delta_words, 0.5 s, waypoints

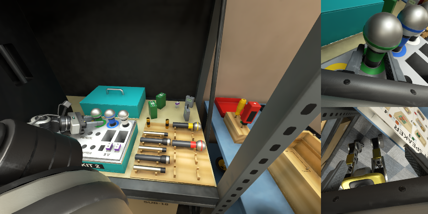R 276 178 -17, 0 100 0, 73 0 -68, 110. L -311 415 465, 70 41 58, 64 0 -77, 38. Base. Head 43 35. Camera 1345, 0 58 81, 100 0 0

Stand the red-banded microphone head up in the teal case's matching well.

L left 27 up 53 near 30 tipnear 2 tipleft 2 B500500500
